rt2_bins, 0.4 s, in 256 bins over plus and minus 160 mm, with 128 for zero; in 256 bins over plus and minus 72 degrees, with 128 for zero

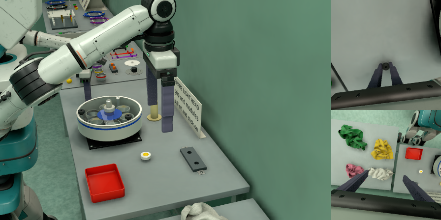R 462 -423 403, 0 0 -100, 0 100 0, 128. L 354 488 14, 0 0 -100, -18 -98 0, 24. Camera 246 -1251 866, 24 85 -47, 96 -27 0

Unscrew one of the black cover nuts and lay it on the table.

0 128 128 128 128 128 128 0 128 128 128 128 128 128 176
